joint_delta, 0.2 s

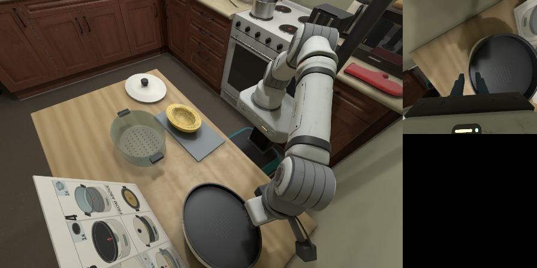R joints -36 42 61 0 77 144, 597 396 1006, 1 0 -100, 96 -30 1, 26. Torso joints 427. Base. Camera 808 390 1499, -39 -47 -79, -82 57 7

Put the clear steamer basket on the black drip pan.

R519471526498503473500 B500500500
